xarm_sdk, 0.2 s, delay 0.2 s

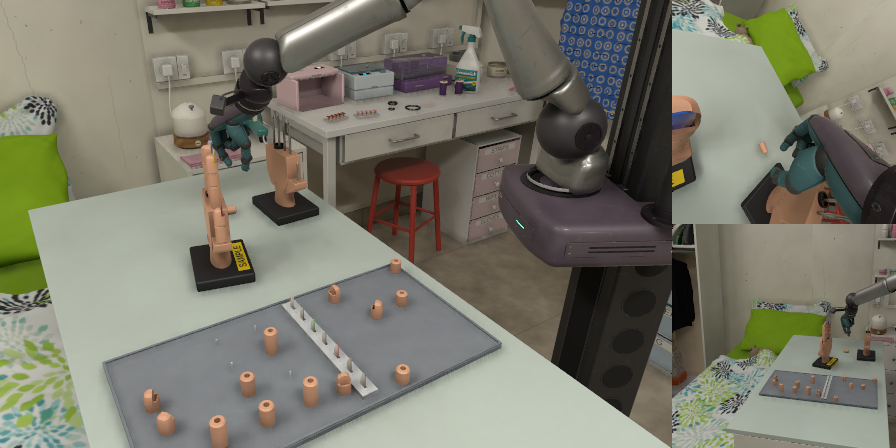R 667 -92 140, -11 -14 -98, 81 -59 0, 16, tips 15 25 124, 15 68 125, 6 44 74, -10 40 66, -21 39 60. Base. Camera 503 921 528, -3 -89 -46, -100 3 0
arm.set_servo_cartesian([666.7, -91.9, 140.1, -179.8, 10.1, 54.2])
arm.set_gripper_position(145)
arm.move_thumb(15.2, 24.5, 124.2)
arm.move_index(15.4, 68.1, 125.3)
arm.move_middle(6.2, 43.6, 74.3)
arm.move_ring(-9.8, 40.0, 66.0)
arm.move_little(-21.4, 39.1, 59.6)
base.move(0.0, 0.0, 0.0)

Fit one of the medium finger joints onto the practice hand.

arm.set_servo_cartesian([698.7, -142.7, 67.5, -180.0, 2.6, 26.9])
arm.set_gripper_position(148)
arm.move_thumb(14.9, 24.1, 124.4)
arm.move_index(15.2, 67.6, 125.3)
arm.move_middle(6.1, 43.6, 75.0)
arm.move_ring(-9.7, 40.7, 65.7)
arm.move_little(-21.6, 39.1, 60.0)
